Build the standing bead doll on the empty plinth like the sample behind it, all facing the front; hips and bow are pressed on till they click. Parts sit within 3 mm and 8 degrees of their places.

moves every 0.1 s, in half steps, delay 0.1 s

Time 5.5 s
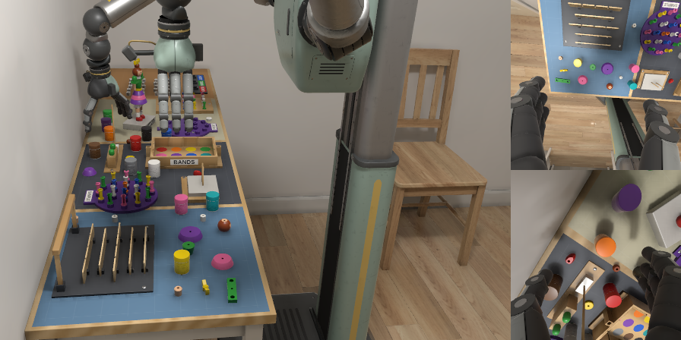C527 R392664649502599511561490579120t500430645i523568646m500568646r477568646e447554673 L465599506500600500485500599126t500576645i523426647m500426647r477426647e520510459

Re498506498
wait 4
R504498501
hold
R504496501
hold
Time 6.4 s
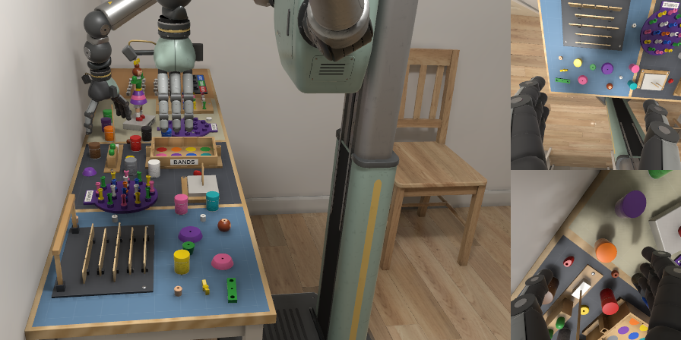C527 R392663650501599511560491579120t500430645i523568646m500568646r477568646e447555674 L465599506500600500485500599126t500576645i523426647m500426647r477426647e520511459

hold
hold
R506516497
R509534493498500498500
R509546495
R503546496500500500500
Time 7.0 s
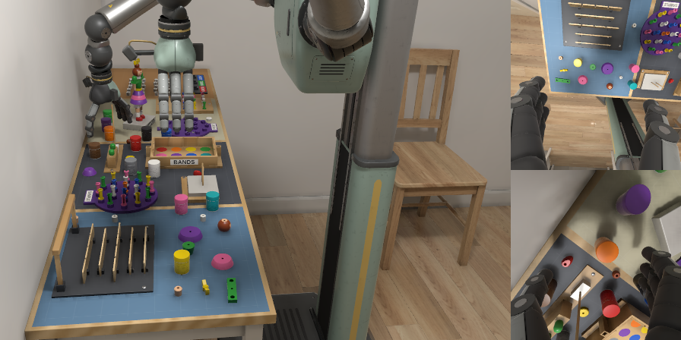C527 R393668649502599510560491579120t500430645i523568646m500568646r477568646e446559672 L465599506500600500485500599126t500576645i523426647m500426647r477426647e520511459

R504542499
R502528500
R502512502
hold
R504500501
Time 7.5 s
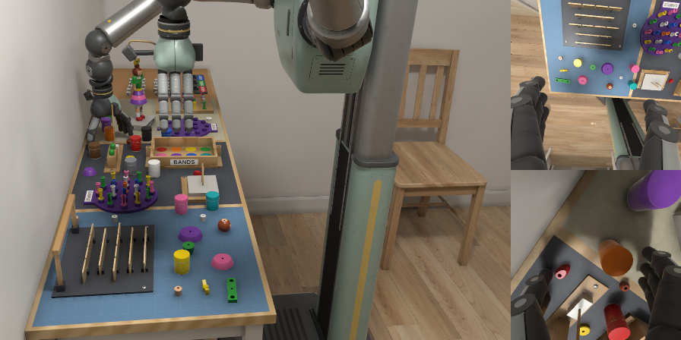C527 R393677648502599511560490579120t500430645i523568646m500568646r477568646e446563670 L465599506500600500485500599126t500576645i523426647m500426647r477426647e520511459

hold
R502498500
hold
R504498503
R507498507
R509496509
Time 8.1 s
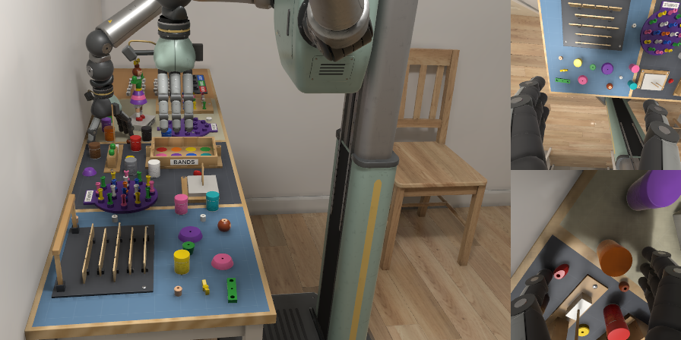C527 R393677649502599511560490579120t500430645i523568646m500568646r477568646e446563671 L465599506500600500485500599126t500576645i523426647m500426647r477426647e520511459

R509496511
R512498514
R516500516
R514498514
hold
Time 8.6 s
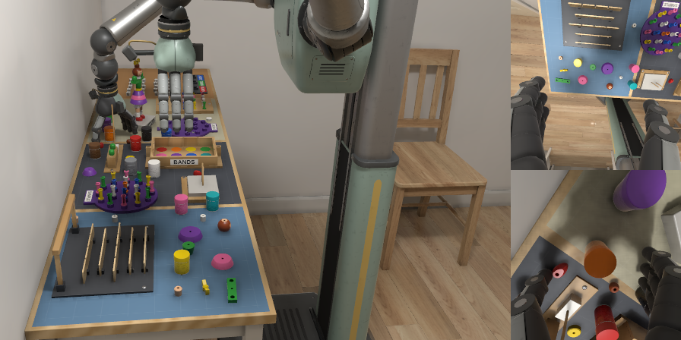C527 R396677652502599511560490579120t500430645i523568646m500568646r477568646e447562676 L465599506500600500485500599126t500576645i523426647m500426647r477426647e520511459

hold
hold
R508498503
R511498508
R511498512
R511498512
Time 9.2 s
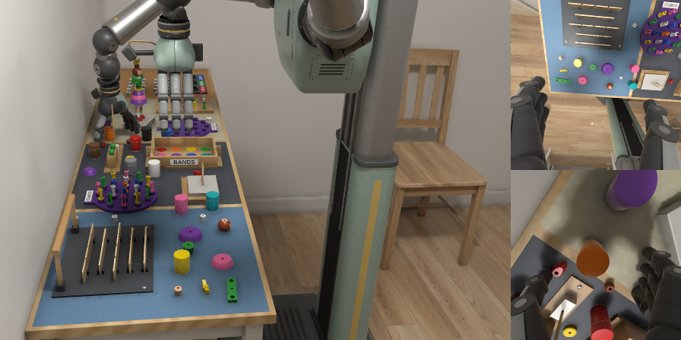C527 R398677653502599511560490579120t500430645i523568646m500568646r477568646e448562678 L465599506500600500485500599126t500576645i523426647m500426647r477426647e520511459

hold
hold
hold
R508498503
R513500508
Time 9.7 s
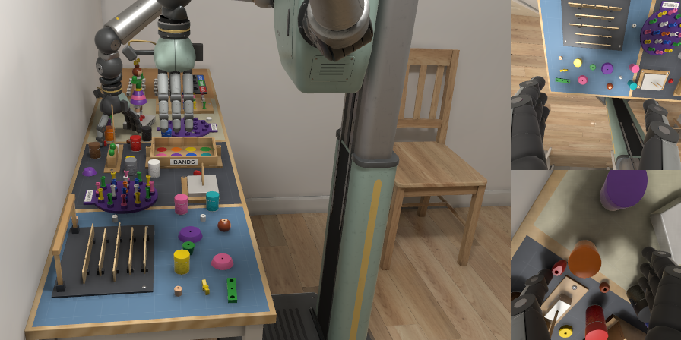C527 R399677655502599511560490579120t500430645i523568646m500568646r477568646e449561679 L465599506500600500485500599126t500576645i523426647m500426647r477426647e520511459

R513498512
R513498510
hold
hold
R502498500
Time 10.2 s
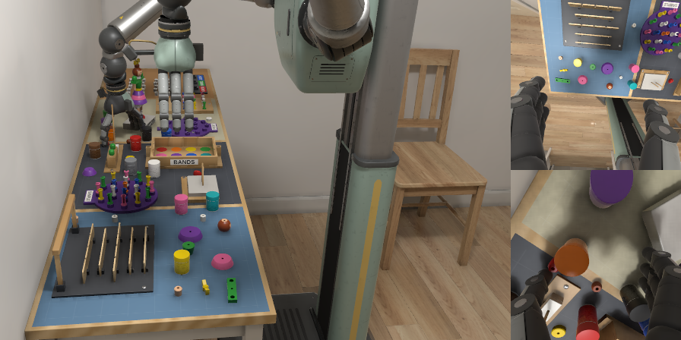C527 R401677656502599511560490579120t500430645i523568646m500568646r477568646e450561681 L465599506500600500485500599126t500576645i523426647m500426647r477426647e520511459

hold
R502496502
R502480500
R502460498
R502446498500504500500
R500442498498510500500e503466506
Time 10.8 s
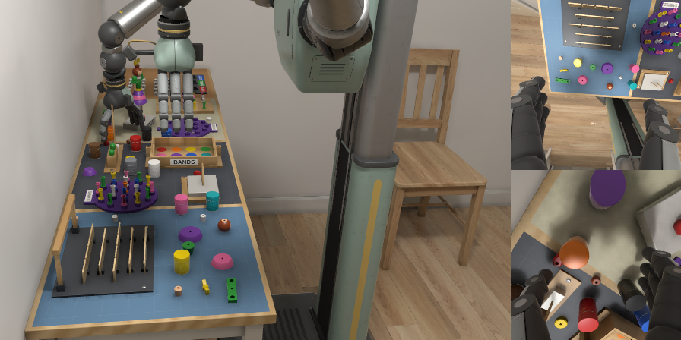C527 R401669656502599511561491579120t500430645i523568646m500568646r477568646e451557683 L465599506500600500485500599126t500576645i523426647m500426647r477426647e520511459

R499454494496524501500
R497474490494540501500
R498486486492550503500
R496488485492554503500
R498490488494544503500
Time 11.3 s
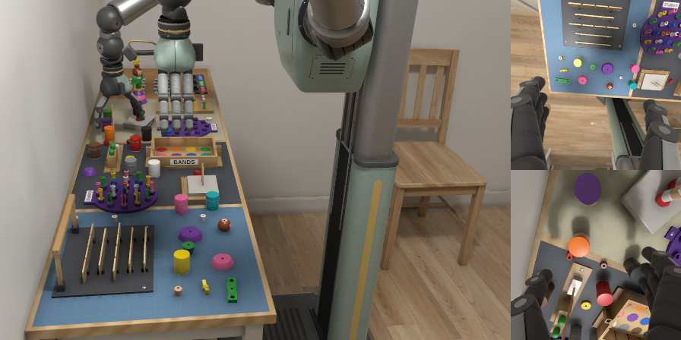C527 R400662653503600503586496551120t500430645i523568646m500568646r477568646e452555686 L465599506500600500485500599126t500576645i523426647m500426647r477426647e520510459

R499492492495530503500
R501494496498514502500
hold
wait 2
Ri500502500r500502500
Rt500498500i500511497m500502500r500511497
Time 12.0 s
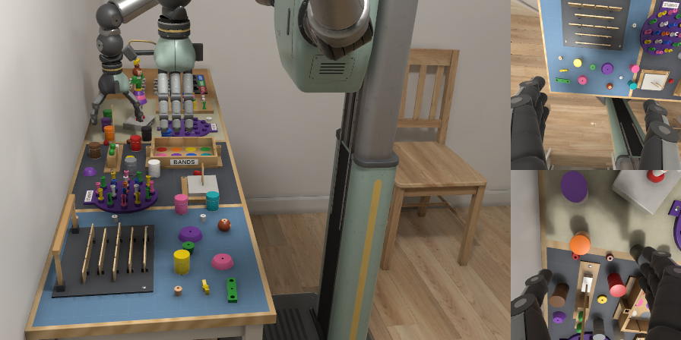C527 R399661652502600501592498539120t500430645i523569646m500568646r477569646e453556687 L465599506500600500485500599126t500576645i523426647m500426647r477426647e520510459

Rt500496500i500522492m500504500r500522492
Rt500495500i500524489m500505500r500524489
Rt500496500i500523487m500504500r500523487
Ri500516489r500516489
hold
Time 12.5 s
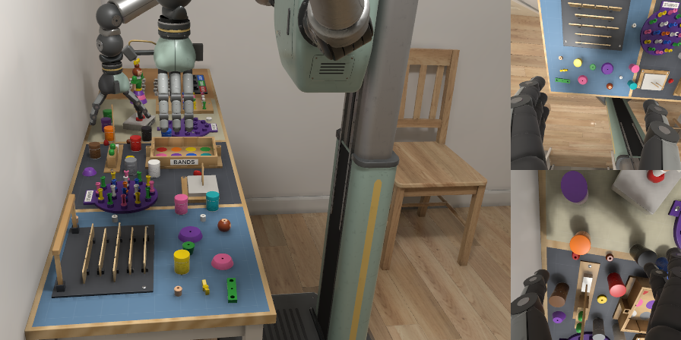C527 R399661652502600501592498539126t500425644i523598633m500574646r477598633e453556687 L465599506500600500485500599126t500576645i523426647m500426647r477426647e520510459

hold
Ri500502498r500502498
Rt500504500m500496500
R502500500t500508500m500492500
Rt500511500m500489500
R502500498t500511500m500489500
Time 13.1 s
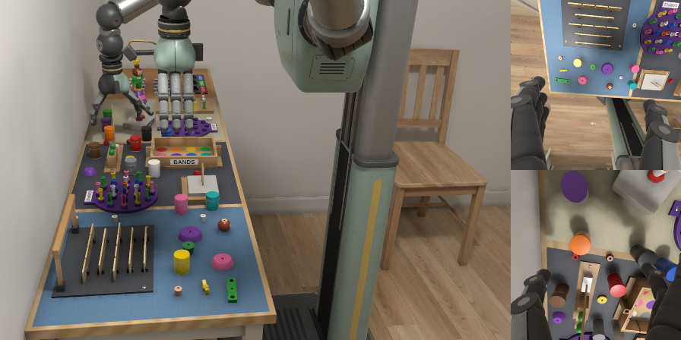C527 R399661652502600501592498539117t500431645i523602629m500566647r477603629e453556687 L465599506500600500485500599126t500576645i523426647m500426647r477426647e520510459

R500500498t500510500m500489500
R498502498t500508500m500489500
R498504498t500507500m500489500
Rt500506500m500488500
R500502500t500506500m500488497
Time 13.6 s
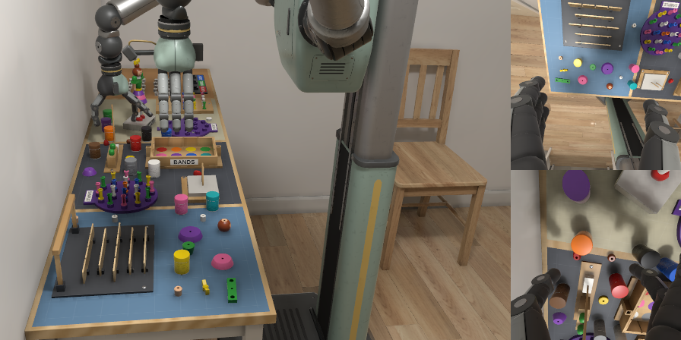C527 R398662651502600501592498539090t500443645i523603629m500550647r477603629e452556686 L465599506500600500485500599126t500576645i523426647m500426647r477426647e520510459

R498504498t500507499m500488492
R498506498t500508500m500488488
R498506498t500509499m500489487
R498506498t500509496m500490491
R498506498t500510493m500490495
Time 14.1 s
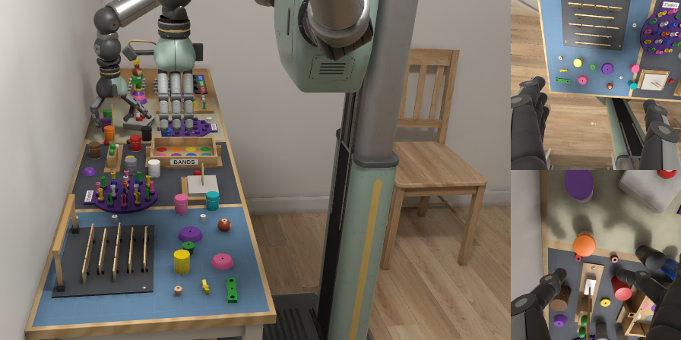C527 R397664651502600501592498539058t500455643i523603629m500530632r477603629e452558685 L465599506500600500485500599126t500576645i523426647m500426647r477426647e520510459

R499506496t500509490m500490498
R499506496t500510487m500494499
R496506497t500510490m500495500
R496506497500498500500t500509493
R498506498t500508497
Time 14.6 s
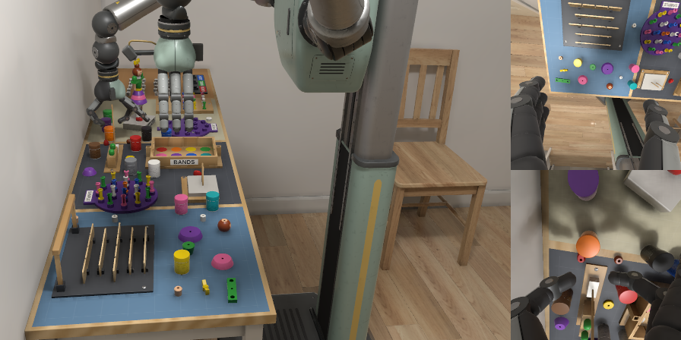C527 R396667650502600501592498540034t500470629i523603629m500521631r477603629e451559683 L465599506500600500485500599126t500576645i523426647m500426647r477426647e520510459

R498506498t500507500
R497506495t500506501
R497506495t500503500m500498499
R496506497t500504498i500496503m500494497r500496503
R498506498t500502500i500500501m500501500r500500501
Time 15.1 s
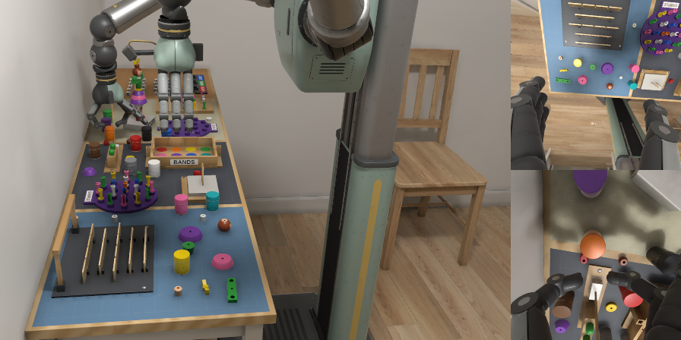C527 R394669649502600501592498540024t500476628i523601630m500518629r477601630e450560681 L465599506500600500485500599126t500576645i523426647m500426647r477426647e520510459

R498506498t500501500m500499500
R498506498t500501501i500502498m500503502r500502498
R498506498m500502501
R498504498
R498504498
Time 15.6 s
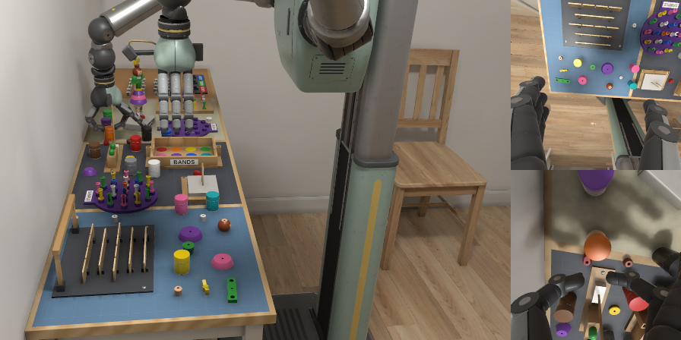C527 R393671648502600501592498540026t500477629i523602629m500521631r477602629e449562679 L465599506500600500485500599126t500576645i523426647m500426647r477426647e520510459

R498504498498498502500
R498504498
R500502500500500500500
R500502500
hold
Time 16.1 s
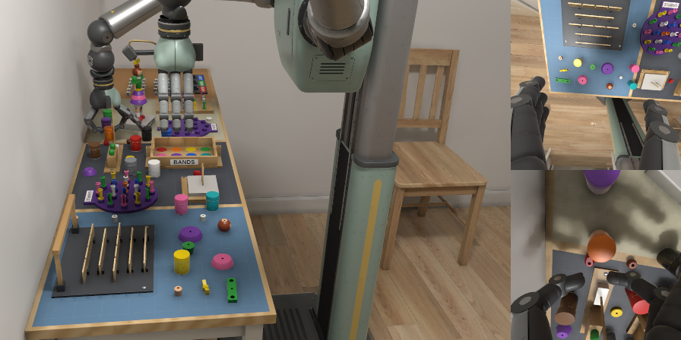C527 R393672648502600500591498541026t500477629i523602629m500521631r477602629e448563678 L465599506500600500485500599126t500576645i523426647m500426647r477426647e520510459

R500500498
hold
hold
hold
R502482500
R502466500
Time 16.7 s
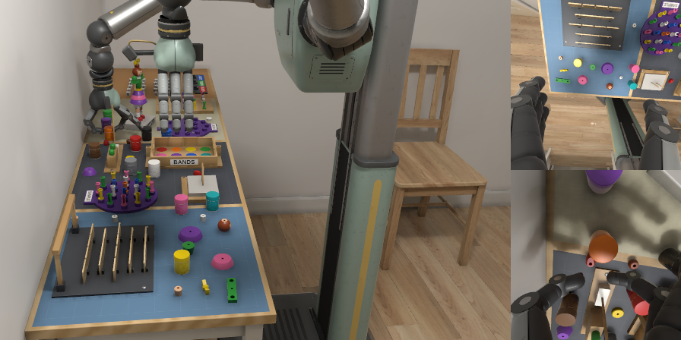C527 R392672647502600500591498541026t500477629i523602629m500521631r477602629e448562678 L465599506500600500485500599126t500576645i523426647m500426647r477426647e520510459

R502458500
R504460503
R502460500
R502460500
R502460500
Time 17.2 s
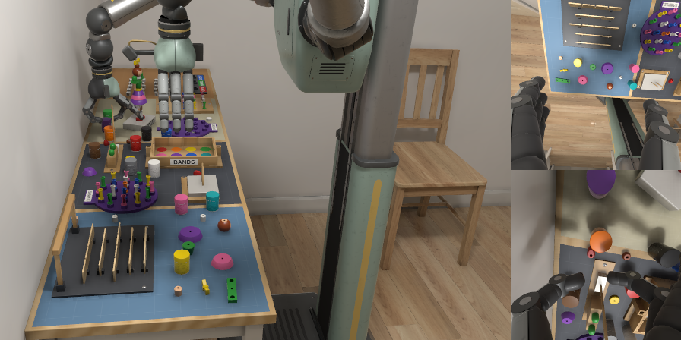C527 R392660647502600500591499541026t500477629i523602629m500521631r477602629e449556680 L465599506500600500485500599126t500576645i523426647m500426647r477426647e520510459

R502460500
R502460500
R504460501e500478498
R502460500e502474500
R502460500
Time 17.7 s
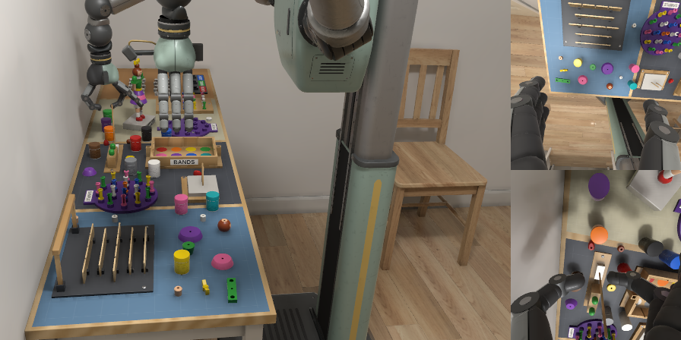C527 R392650647501600500591499541026t500477629i523602629m500521631r477602629e451550682 L465599506500600500485500599126t500576645i523426647m500426647r477426647e520510459

R504454501
R502446500
R502444500e503466494
R502444500e503458490
R502444500e503462490
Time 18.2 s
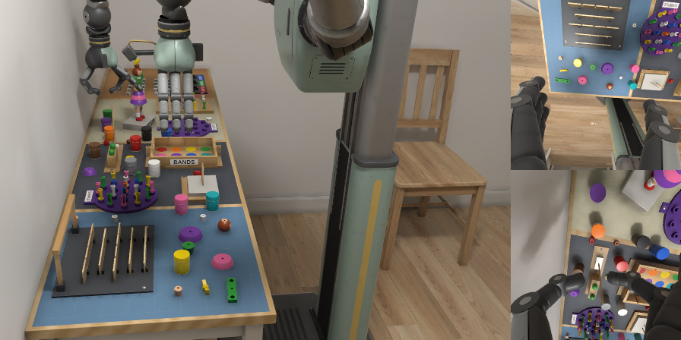C527 R392637647502600500591499541026t500477629i523602629m500521631r477602629e452541683 L465599506500600500485500599126t500576645i523426647m500426647r477426647e520510459

R502444500e503470492
R504446501e503468490
R502444500e506460487
R502444500e506462487
R504444501e506462485
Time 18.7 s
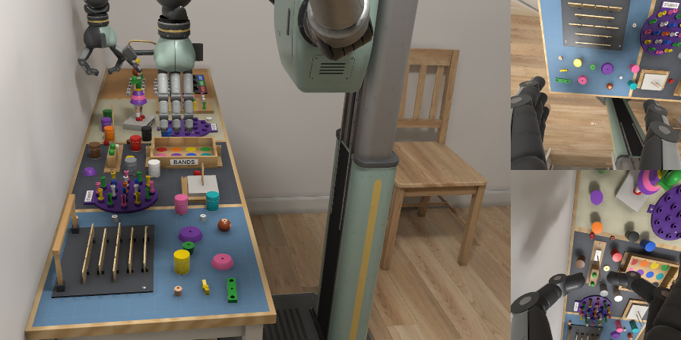C527 R392621647502600500591499541026t500477629i523602629m500521631r477602629e455531682 L465599506500600500485500599126t500576645i523426647m500426647r477426647e520510459

R504446501e506460483
R502444500e506464483
R502444500e507464481
R502446502e509462479
R502444500e507466479
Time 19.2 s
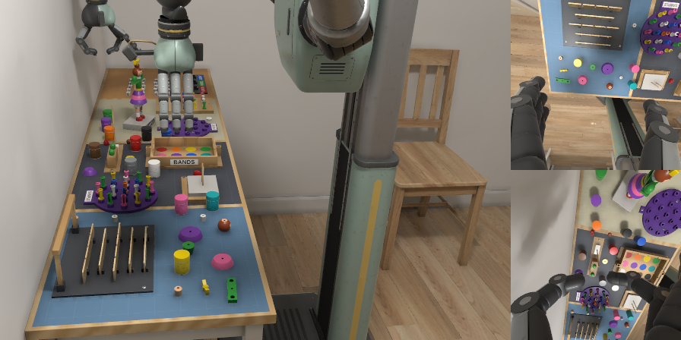C527 R393607647502600500591498541026t500477629i523602629m500521631r477602629e458520678 L465599506500600500485500599126t500576645i523426647m500426647r477426647e520510459

R502444500e507472481
R502444500e507468475
R504446501e510466473
R504446501e508468471
R504446501e508468469
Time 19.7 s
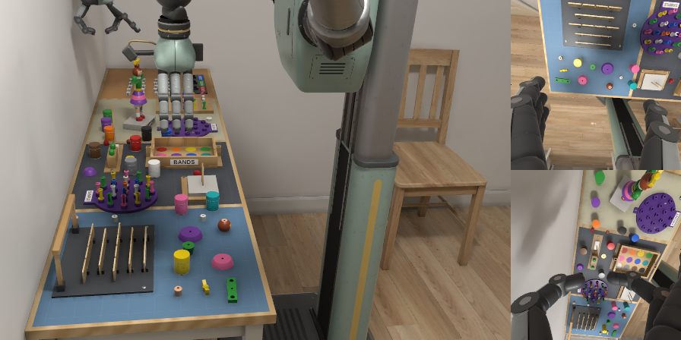C527 R393591647502600500591498541026t500477629i523602629m500521631r477602629e461511674 L465599506500600500485500599126t500576645i523426647m500426647r477426647e520510459

R502446500e509466465
R502444500e507470465
R504446501e507472463
R504446501502500500500
R502444500
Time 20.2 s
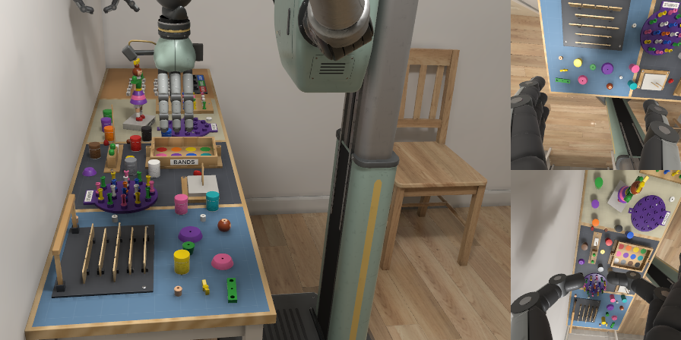C527 R393576647502600501591498541026t500477629i523602629m500521631r477602629e465502665 L465599506500600500485500599126t500576645i523426647m500426647r477426647e520510459

R504452501
R504470501
hold
hold
hold
